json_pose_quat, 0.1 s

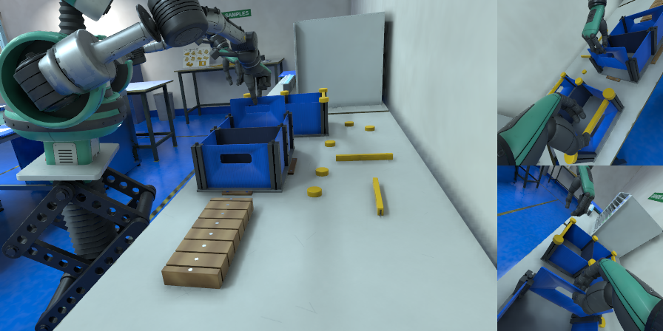R 532 145 978, 4 6 -100, 41 91 7, 0, tips 16 38 124, 24 52 125, 6 53 125, -10 43 56, -22 42 51. L 501 431 1009, 0 -1 -100, -70 71 0, 26, tips 15 -26 124, 23 -67 126, 6 -67 125, -10 -40 66, -21 -39 59. Base. Camera 344 -993 1184, 11 93 -35, 98 -16 -10
{"right": {"position": [0.532, 0.145, 0.978], "rotation": [0.014, 0.212, 0.977, 0.032], "gripper": 0.000, "thumb": [0.016, 0.038, 0.124], "index": [0.024, 0.052, 0.125], "middle": [0.006, 0.053, 0.125], "ring": [-0.010, 0.043, 0.056], "little": [-0.022, 0.042, 0.051]}, "left": {"position": [0.501, 0.431, 1.009], "rotation": [0.001, 0.380, -0.925, 0.003], "gripper": 0.026, "thumb": [0.015, -0.026, 0.124], "index": [0.023, -0.067, 0.126], "middle": [0.006, -0.067, 0.125], "ring": [-0.010, -0.040, 0.066], "little": [-0.021, -0.039, 0.059]}, "base": [0.000, 0.000, 0.000]}

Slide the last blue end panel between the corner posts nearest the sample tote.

{"right": {"position": [0.532, 0.145, 0.940], "rotation": [0.010, 0.212, 0.977, 0.029], "thumb": [0.017, 0.045, 0.122], "index": [0.023, 0.048, 0.124], "middle": [0.006, 0.050, 0.123], "ring": [-0.011, 0.042, 0.056]}, "left": {"position": [0.500, 0.431, 1.008], "thumb": [0.015, -0.027, 0.124], "ring": [-0.010, -0.040, 0.067], "little": [-0.021, -0.038, 0.060]}}
